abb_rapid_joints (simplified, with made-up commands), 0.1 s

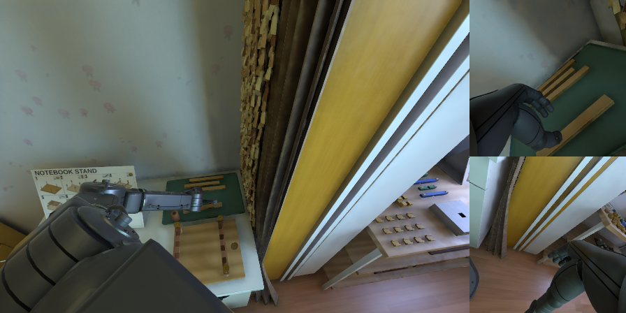R joints -25 38 -33 85 -10 -16 42, 222 -260 735, -9 -3 -100, 95 29 -10, 81, tips 13 -10 103, 18 89 104, 3 90 105, -11 90 102, -24 88 86. L joints 12 56 -56 80 2 -49 107, 413 456 832, 4 4 -100, -68 -73 -5, 30, tips 12 -18 104, 20 -61 105, 5 -61 105, -8 -34 55, -18 -33 50. Torso joints 925. Base. Head 35 45. Camera 118 48 1598, 58 41 -70, 58 -81 0
T_ROB_R: MoveAbsJ [-24.5,38.2,-33.2,85.5,-9.9,-16.4,42.3], v10, fine, tool0;
T_ROB_R: g_MoveTo 80.6;
T_ROB_R: Set_thumb [12.5,-10.4,103.3];
T_ROB_R: Set_index [17.7,89.0,104.3];
T_ROB_R: Set_middle [3.3,89.6,105.3];
T_ROB_R: Set_ring [-10.5,89.9,102.2];
T_ROB_R: Set_little [-23.6,87.9,85.7];
T_ROB_L: MoveAbsJ [12.3,56.4,-56.2,80.4,1.9,-49.5,106.9], v10, fine, tool0;
T_ROB_L: g_MoveTo 30.1;
T_ROB_L: Set_thumb [12.3,-18.1,104.3];
T_ROB_L: Set_index [20.1,-60.7,104.8];
T_ROB_L: Set_middle [5.3,-60.8,104.9];
T_ROB_L: Set_ring [-8.3,-34.0,55.3];
T_ROB_L: Set_little [-17.7,-32.6,50.1];
Set_torso [924.5];
Set_base [0.0,0.0,0.0];
Set_head [35.5,44.6];

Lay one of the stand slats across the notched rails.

T_ROB_L: MoveAbsJ [13.3,51.7,-56.3,72.7,0.1,-46.6,107.2], v400, fine, tool0;
T_ROB_L: g_MoveTo 30.2;
T_ROB_L: Set_thumb [12.4,-17.9,104.3];
T_ROB_L: Set_ring [-8.5,-34.1,55.8];
T_ROB_L: Set_little [-17.2,-32.7,49.7];
Set_base [0.0,0.2,0.0];
Set_head [35.3,44.6];
